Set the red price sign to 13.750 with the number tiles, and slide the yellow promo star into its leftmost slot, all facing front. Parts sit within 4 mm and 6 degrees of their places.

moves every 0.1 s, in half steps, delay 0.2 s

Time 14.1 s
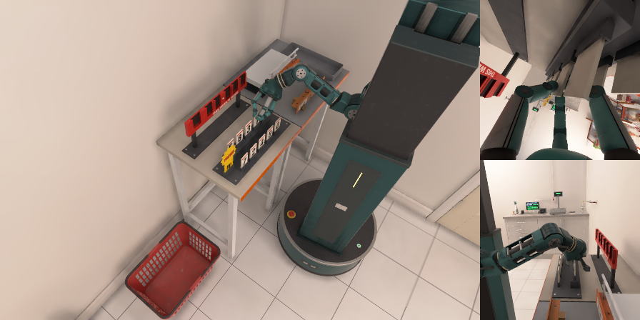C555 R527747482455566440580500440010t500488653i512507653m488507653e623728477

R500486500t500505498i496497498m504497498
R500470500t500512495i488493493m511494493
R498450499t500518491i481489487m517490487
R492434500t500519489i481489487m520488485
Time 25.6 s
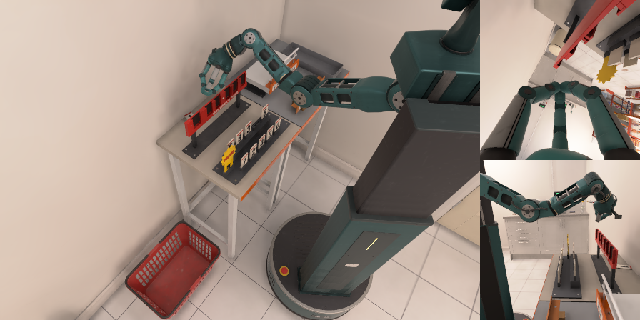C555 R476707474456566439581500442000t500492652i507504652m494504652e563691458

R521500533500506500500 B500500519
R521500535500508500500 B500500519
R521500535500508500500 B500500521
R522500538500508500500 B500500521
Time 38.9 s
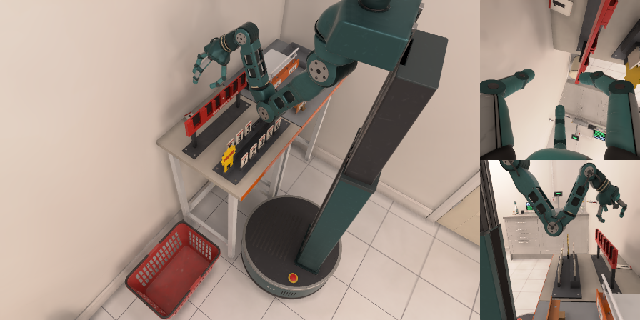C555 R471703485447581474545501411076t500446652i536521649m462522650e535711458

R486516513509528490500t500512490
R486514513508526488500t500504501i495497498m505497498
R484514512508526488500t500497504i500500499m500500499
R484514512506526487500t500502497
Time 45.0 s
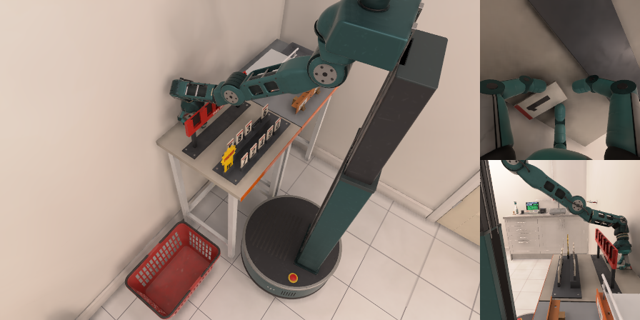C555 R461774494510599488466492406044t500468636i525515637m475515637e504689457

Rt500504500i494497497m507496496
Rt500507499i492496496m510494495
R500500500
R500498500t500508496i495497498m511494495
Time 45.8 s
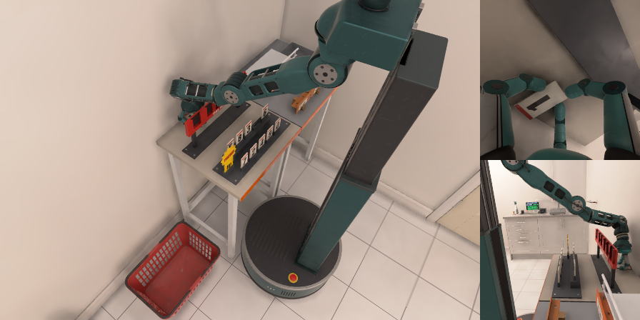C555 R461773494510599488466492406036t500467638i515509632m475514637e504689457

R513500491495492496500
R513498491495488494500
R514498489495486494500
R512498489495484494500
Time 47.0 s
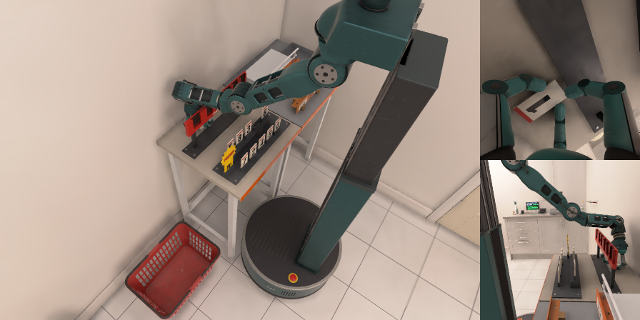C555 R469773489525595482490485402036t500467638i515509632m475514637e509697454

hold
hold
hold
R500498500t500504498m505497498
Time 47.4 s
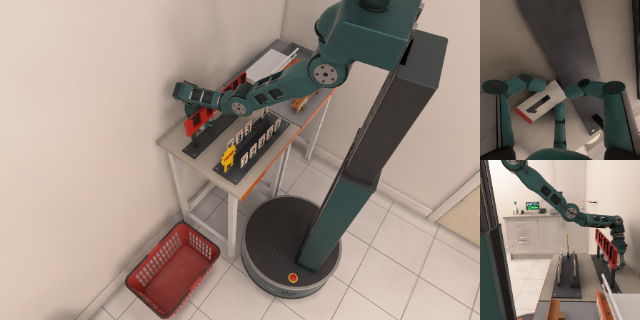C555 R469773488527595482493484402036t500467638i515509632m475514637e510698453

R502496499t500500501m501500500
R502494499t500499501i501501500m499500500
R500494500t500498503i502501500m498501500
R500494500t500498503i503502500m497502500
Rt500494508i512507506m493504505
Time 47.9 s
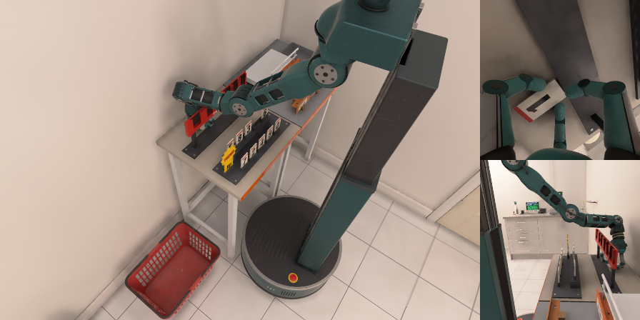C555 R470772488527595482493484402036t500467639i515509632m475514637e511698453

R498498499t500497505i514508510
R498496501502500501500t500497502i512507509
R493498504503500503500t500499498i507504505
R489498509503498505500t500501497
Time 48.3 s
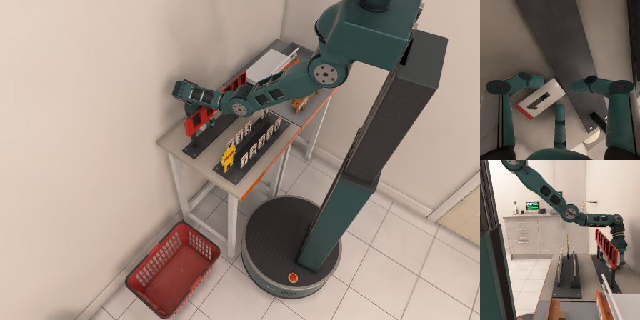C555 R469771488527595483493484402053t500463645i527515639m469518642e511698453

R484498512504498507500t500500499i502501501
R481498513505498510500t500501499
R480500513505498510500
R480502513505498510500
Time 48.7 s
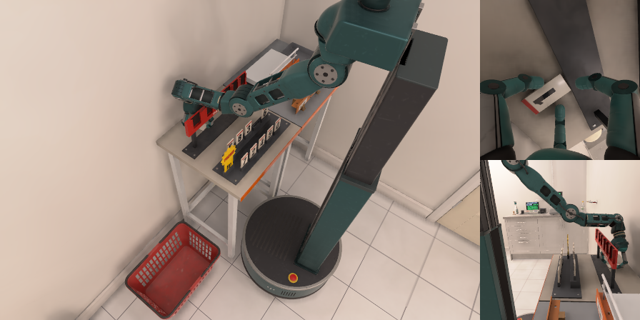C555 R467770490523596486495486401057t500463643i531518642m468518642e511698453

R482502511505500510500
R486502511504500507500
R492502506503500503500
R494502505503500503500
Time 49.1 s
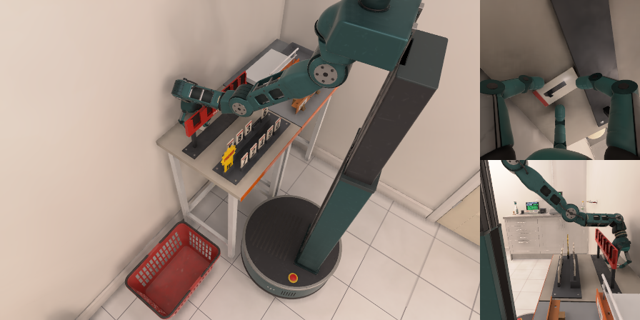C555 R462771492516598489496490401057t500463642i532518642m468518642e510698453

hold
hold
hold
hold
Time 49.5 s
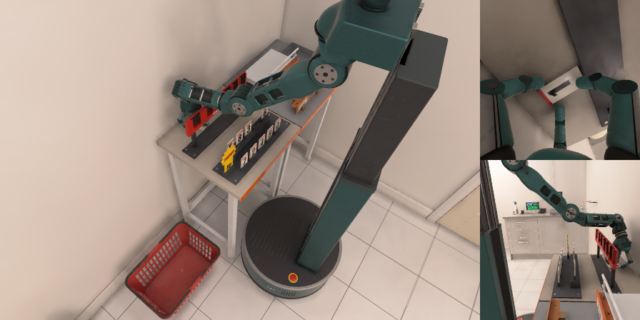C555 R461771493515599491497492400057t500463642i532518642m468518642e510698453

hold
R501502498500498500500
R501506498
R500508500
R499506502
R500504500
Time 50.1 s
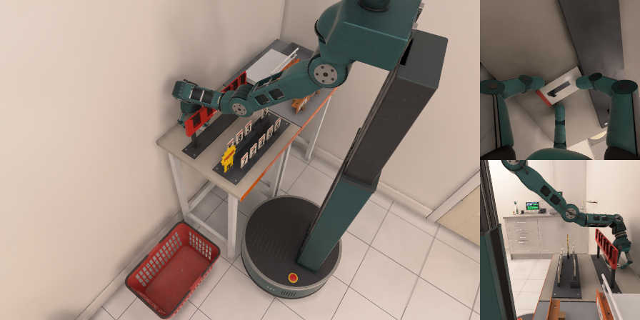C555 R462772493515599491498491400057t500463642i532518642m468518642e510698453

Rt500499501
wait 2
R500504500t500503496i495497494m504497494
R500506500t500504495i492495494
R500508500t500504495i496498495m504498495
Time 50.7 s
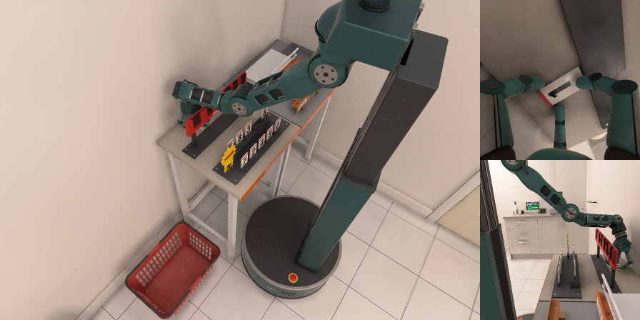C555 R461772493514599492498492400056t500464642i531518642m468518642e510698453

R498506501i498499498m504498498
R498504501t500501499i498499499m504498500
Rt500501500
R500502500t500500502i499500500m501500500
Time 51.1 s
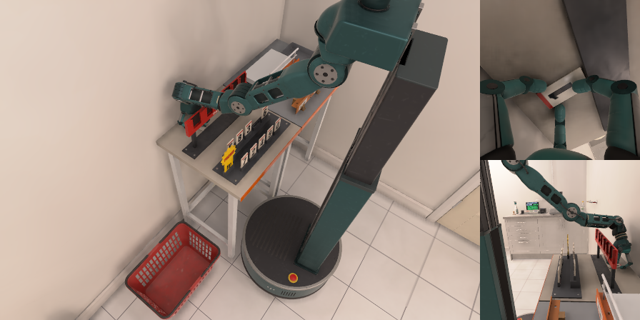C555 R461774493515599491498491400045t500468636i526515637m474515636e509697453

Rt500502501i497498498m503498498
Rt500504500i494496497m507496496
Rt500506499i492495496m509495495
Rt500506498
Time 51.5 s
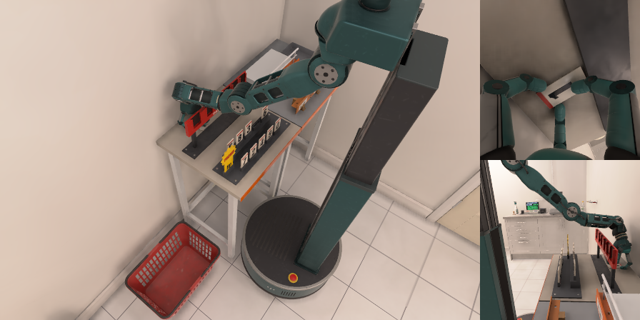C555 R461774494514599491498492400042t500468638i523513635m474515637e509696454

R500502500t500507495i495497498m510494495
R500498500i498499499
R500494500
R500488500
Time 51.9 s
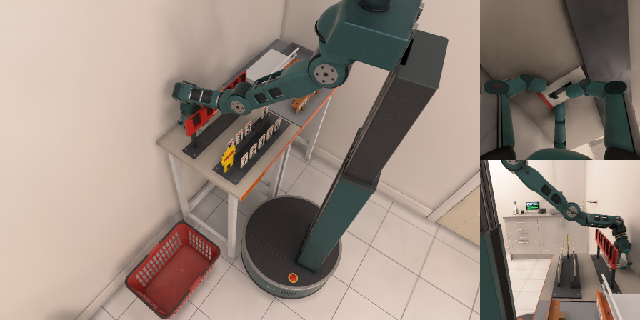C555 R461774494515599491498492400037t500468637i516509632m474515637e509696454

R500484500
R500484500
R499486502
R498488501
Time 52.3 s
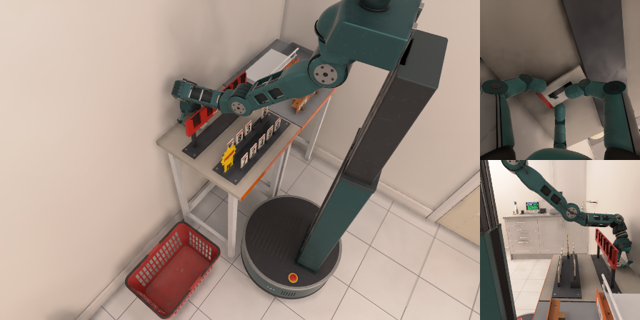C555 R461771494515599491498492400036t500468637i515509632m475515637e510697453

hold
R500496500
R500498500
hold
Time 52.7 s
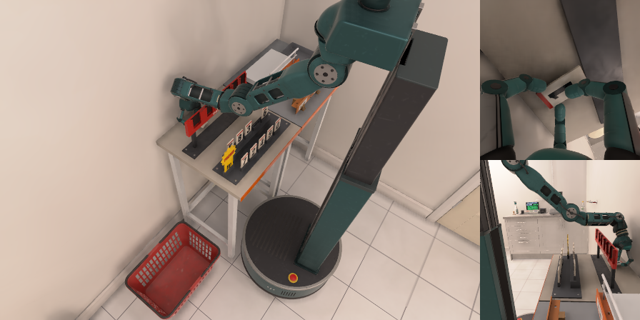C555 R461769494515599491498492400036t500468637i515509632m475515637e510698453

hold
R500498500
R500494500500502500500
R498488499501506502500
R498482501503510505500
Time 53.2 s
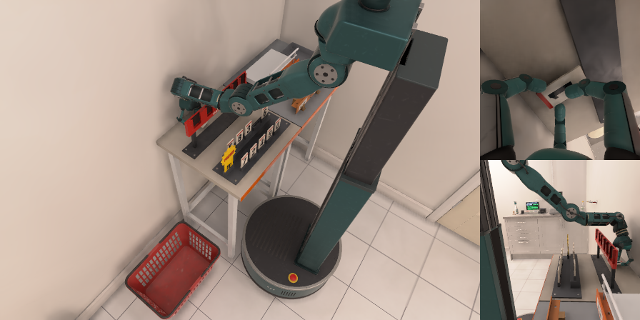C555 R461769494515599491497492400036t500468637i515509632m475515637e510698453

R498474501505512506500
R495466503505514506500
R495460503505510506500
R495454503503508505500
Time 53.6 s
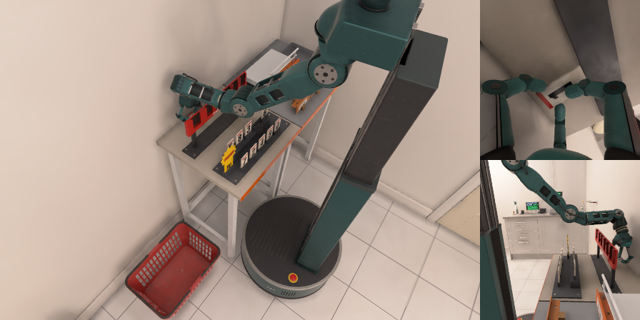C555 R460764494510599493490494401036t500468637i515509632m475515637e511699453

R498450501503504503500
R497448503503502503500
R497448503503502505500
R497444503503502505500
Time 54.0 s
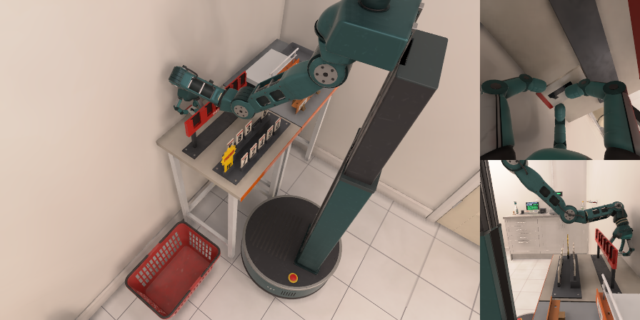C555 R459754495507600495485496401036t500468637i515509632m475515637e512700452

R498442501505500506500
R498440499505500506500
R500440500505500506500
R500438500506500508500
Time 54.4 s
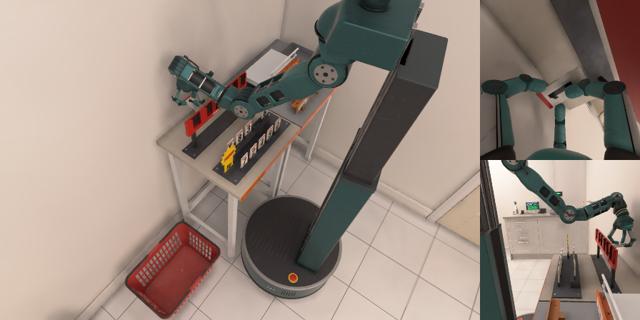C555 R458742495502600498485499401036t500468637i515509632m475515637e512700452

R502438499508500509500
R506440495509500511500
R507438492514500517500
R509440490517500522500
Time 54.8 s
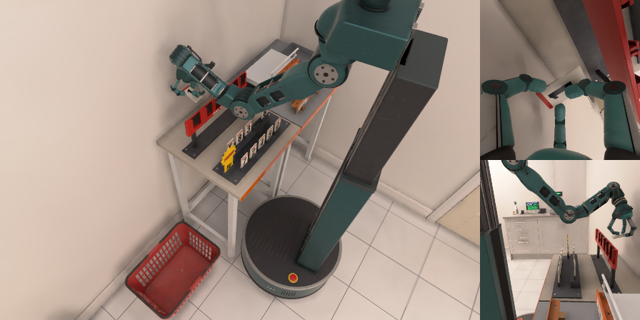C555 R458728495496600504484503401036t500468637i515509632m475515637e512700451

R510448488518500524500
R512458487518500524500t500507497m510493495
R515466484518500524500m510493495
R518470482518500524500m510493495
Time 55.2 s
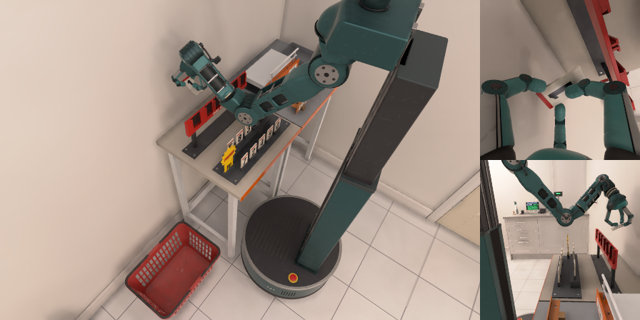C555 R460716493479597516483513402036t500468637i515509632m475515637e515704448

R520476483518500522500m509493495
R518480482518500524500m509493494
R518486482518500524500m509493494
R518490482518500524500m509493494
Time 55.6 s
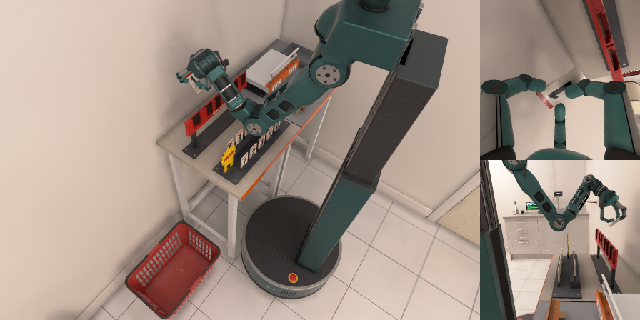C555 R463709490463588529480523405036t500468637i515509632m475514637e522710442

R517496484520500525500m509493494
R517500484520500525500m509493495
R519502485518500524500m509493495
R517502484518500524500m509493495
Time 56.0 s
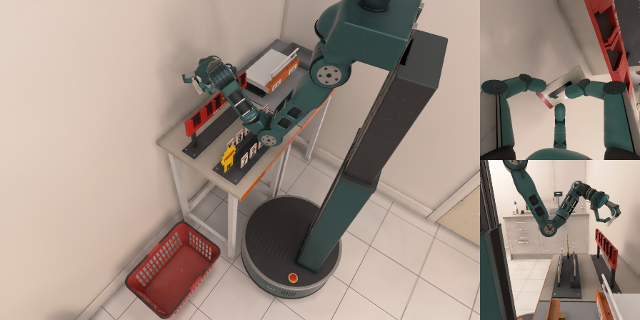C555 R466707487447574541475532409036t500468637i515509632m475514637e534717436

R517504484518500524500m509493494
R517504484520500525500m509493494
R517504484520500525500m509493494
R517506484518500524500m509493495
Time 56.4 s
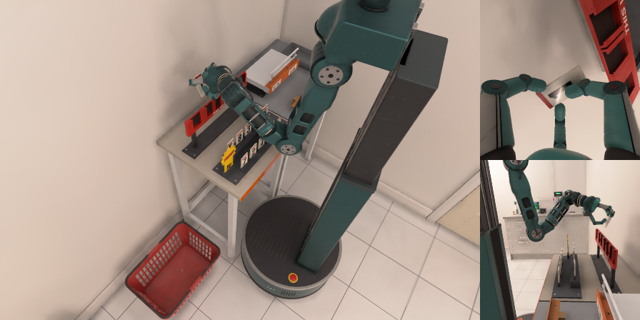C555 R470707483435557550468540414036t500468637i515509632m475514637e550722430

R517508484517500526500m509493495
R517510486518500524500m509493495
R514512487517500522500m509493495
R514514487513500519500m509492494
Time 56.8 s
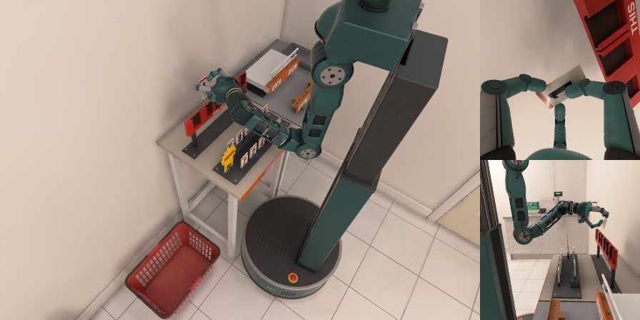C555 R474708480427537557460545420036t500468637i515509632m475514637e566723427

R511516491510500515500m509492494
R509514492509500513500m509492495
R506510495506500508500m509492495
R503506497503500503500m509492495
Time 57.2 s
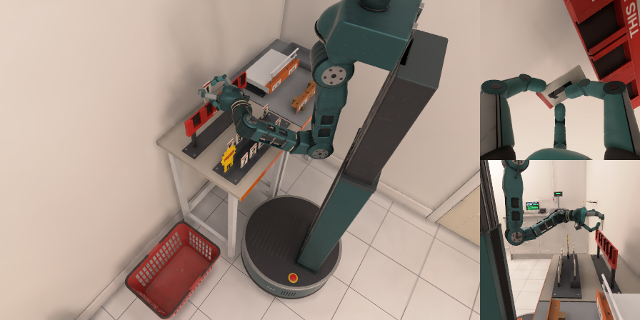C555 R476710478423522560455547424036t500468637i515509632m475514637e576722426

Rm509492494
Rm509492494
Rm509492494
R500500500m508492494
Rm508492494
Rm508492494
Rm508492495
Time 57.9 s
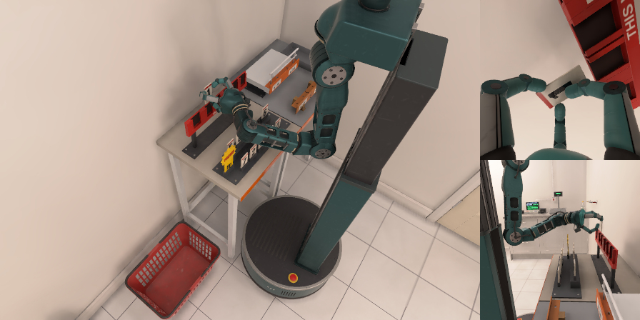C555 R477711477422518560453548425036t500467637i515509632m475514637e578722426

Rm508492495
Rm508492495
R498504499499500502500m508492495
R497506497499502502500m508492495
R499508498m508492495
R498508499m508492495
R499510502m508492495
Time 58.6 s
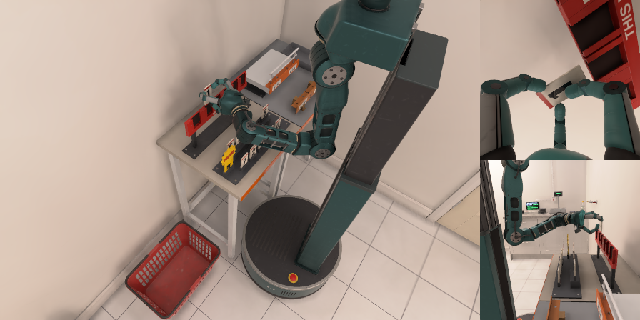C555 R476712477423518561452547426036t500467637i515509632m475514637e578722426

R502510501m508492495
R502510501m508492495
R500510500m508492495
R500510500m508491495
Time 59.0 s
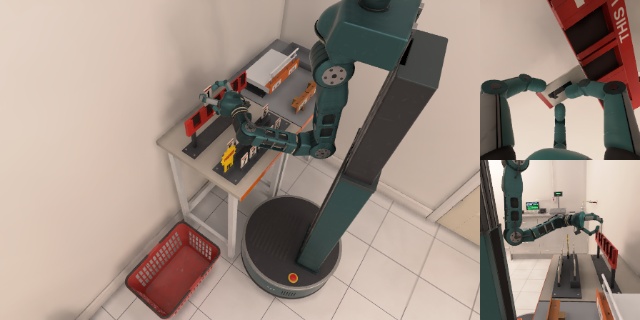C555 R476715477423518561452547426036t500467637i515509632m475514637e578722426

R500510500m508491495
R500508500m508491495
R500504500m508491495
R500502500m508491495
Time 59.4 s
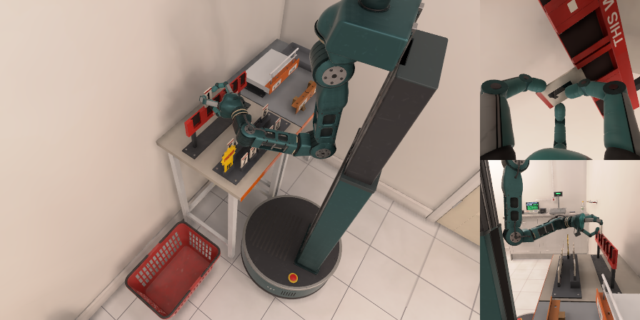C555 R476717477423518561452547426036t500468637i515509632m475514637e578722426

Rm508491495
Rm508491495
Rm508491495
Rm508491495
Rm508491495
Rm508491495
R500506500m508491495
R500512500m507491495
R500520500m507491495
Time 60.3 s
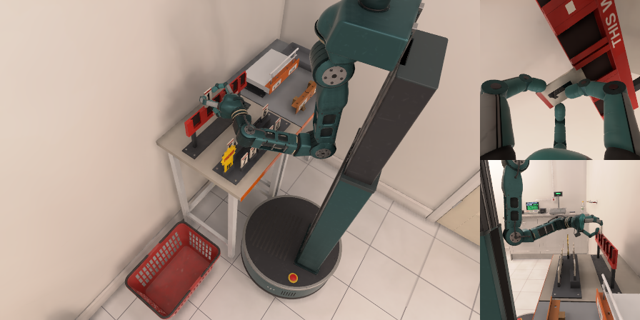C555 R476717477423518561452547426036t500468637i515509632m475514637e578722426

R500524500m507491495
R500526500t500508496m507491495
R500526500m507491495
R500526500m507491495
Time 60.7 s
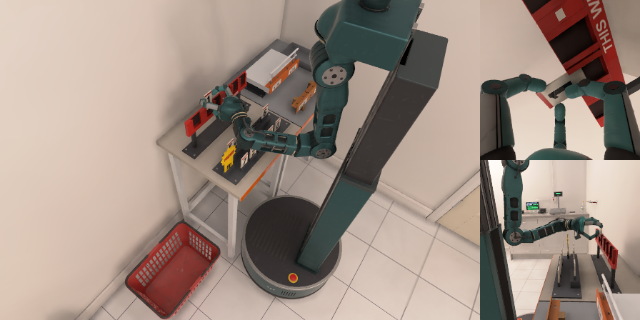C555 R476721477423518561452547426036t500468637i515509632m475514637e578722426

R500522500m507491495
R500516500m507491495
R498512499m507491495
R498508499m507491495
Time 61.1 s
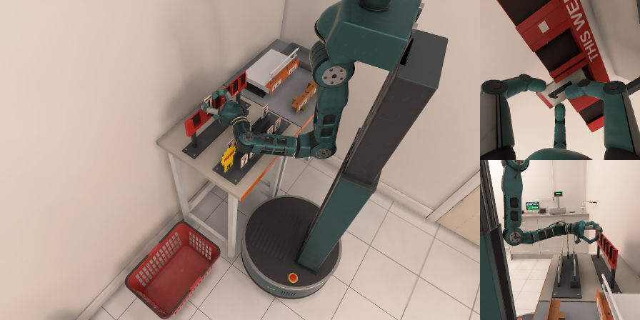C555 R476726477423518561452547426036t500468637i515509632m475514637e578722426

R500506500m507491495
Rm507491495
Rm507491495
Rm507491495
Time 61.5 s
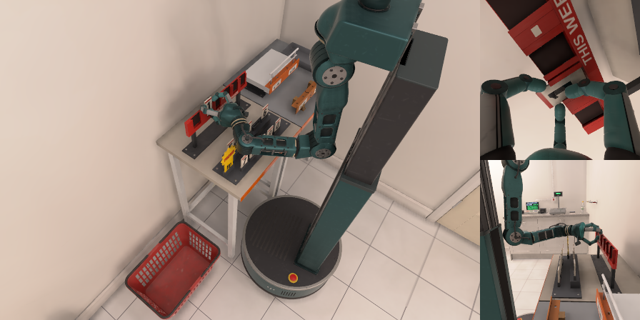C555 R476728477423518561452547426036t500468637i515509632m475514637e578722426

Rm507491495
Rm507491495
Rm507491495
Rt500506497m506494496
Rt500502499m502497499
Rt500499501m499500500
Ri501501500m499501500
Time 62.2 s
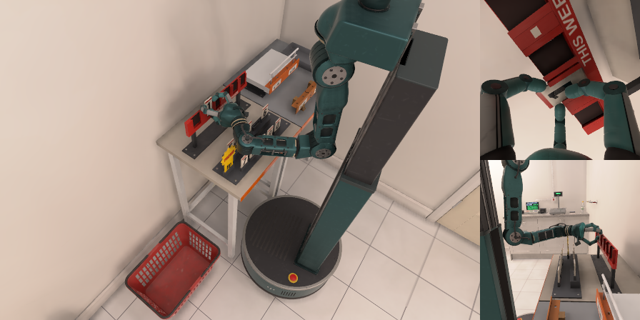C555 R476729477423518561452547426036t500468637i515509632m475514637e578722426

Rt500498503i502501500m498501500
Rt500497505i503502500m497502500
Rt500496506i504502501m496502503
Rt500498504i510506506m496502504
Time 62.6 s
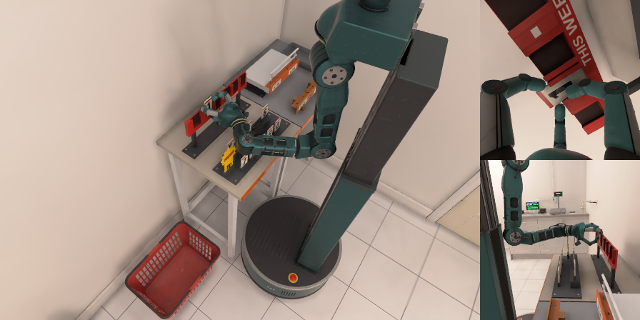C555 R476729477423518561452547426039t500466639i516509632m474515637e578722426

Rt500501498i511506507
Ri510506507
hold
hold
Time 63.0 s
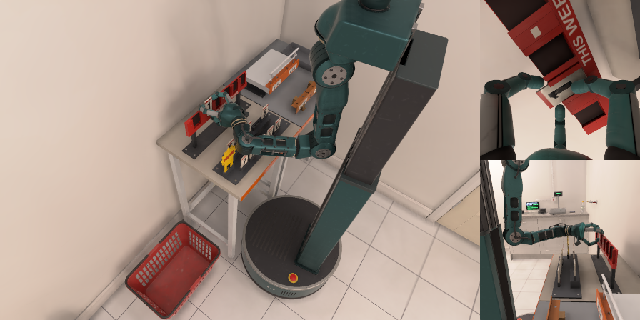C555 R476729477423518561452547426051t500464642i526515638m470518641e578722426

hold
hold
R501498498
R503498497
R507498496
